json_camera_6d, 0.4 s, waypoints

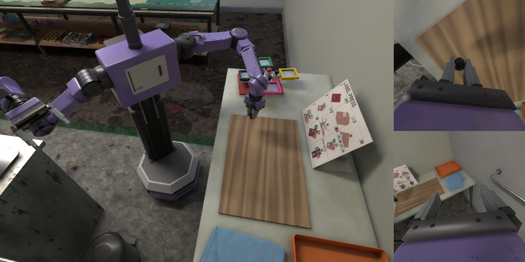R -430 10 657, 78 62 -9, -57 63 -52, 94. L 292 -85 1169, 5 64 77, 63 58 -52, 23. Base. Camera 986, -5 -63 -77
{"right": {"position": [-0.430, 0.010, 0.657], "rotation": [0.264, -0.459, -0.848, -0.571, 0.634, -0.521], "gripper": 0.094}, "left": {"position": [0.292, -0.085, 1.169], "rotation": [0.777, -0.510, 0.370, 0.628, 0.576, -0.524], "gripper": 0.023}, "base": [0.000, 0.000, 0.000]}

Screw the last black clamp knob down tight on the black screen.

{"right": {"position": [-0.431, 0.010, 0.657], "rotation": [0.264, -0.459, -0.848, -0.572, 0.634, -0.521], "gripper": 0.094}, "left": {"position": [0.339, -0.220, 1.256], "rotation": [0.442, -0.708, 0.550, 0.895, 0.311, -0.319], "gripper": 0.000}, "base": [0.000, 0.000, 0.000]}
